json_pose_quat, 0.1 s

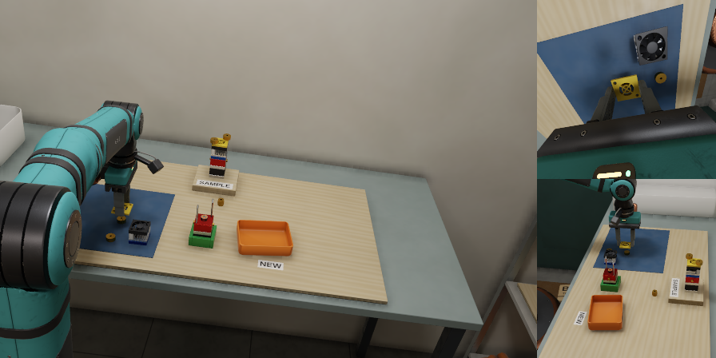R 593 161 891, 0 0 -100, -97 -24 0, 41. Camera -322 -348 1652, 83 15 -53, 26 -96 13
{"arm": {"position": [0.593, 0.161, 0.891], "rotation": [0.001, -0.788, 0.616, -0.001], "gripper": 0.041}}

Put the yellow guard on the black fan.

{"arm": {"position": [0.573, 0.128, 0.916], "rotation": [0.000, -0.787, 0.617, 0.000], "gripper": 0.034}}
